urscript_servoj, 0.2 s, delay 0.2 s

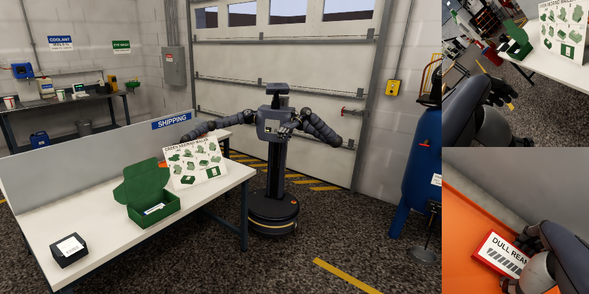R joints 66 59 -65 55 42 -93 101, 534 -659 819, 2 0 -100, -30 -95 -1, 48, tips 16 17 124, 21 80 125, 4 80 125, -12 79 122, -28 79 110. L joints 71 55 -31 121 84 -83 19, 481 184 1107, 20 -16 -97, -74 62 -26, 66, tips 15 -6 124, 21 -87 125, 4 -87 125, -13 -88 122, -27 -90 109. Torso joints 604. Base. Camera 2137 562 1739, -82 -42 -38, -45 89 -2
servoj([1.1531, 1.0327, -1.1311, 0.9563, 0.7246, -1.6206, 1.7705]) # right
rq_move(127) # right
set_thumb([0.016, 0.017, 0.124]) # right
set_index([0.021, 0.080, 0.125]) # right
set_middle([0.004, 0.080, 0.125]) # right
set_ring([-0.012, 0.079, 0.122]) # right
set_little([-0.028, 0.079, 0.110]) # right
servoj([1.2404, 0.9637, -0.5446, 2.1081, 1.4681, -1.4571, 0.3281]) # left
rq_move(78) # left
set_thumb([0.015, -0.006, 0.124]) # left
set_index([0.021, -0.087, 0.125]) # left
set_middle([0.004, -0.087, 0.125]) # left
set_ring([-0.013, -0.088, 0.122]) # left
set_little([-0.027, -0.090, 0.109]) # left
set_torso([0.604])
set_base([0.000, 0.000, 0.0000])

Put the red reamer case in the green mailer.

servoj([1.2048, 1.0550, -1.1143, 1.0034, 0.7108, -1.6883, 1.7378]) # right
rq_move(168) # right
set_thumb([0.019, 0.060, 0.108]) # right
set_index([0.021, 0.053, 0.119]) # right
set_middle([0.004, 0.067, 0.122]) # right
set_ring([-0.012, 0.072, 0.121]) # right
set_little([-0.028, 0.076, 0.110]) # right
servoj([1.2385, 0.9663, -0.5428, 2.1091, 1.4698, -1.4558, 0.3271]) # left
rq_move(80) # left
set_index([0.021, -0.088, 0.125]) # left
set_middle([0.004, -0.088, 0.125]) # left
set_base([0.000, 0.000, -0.0002])
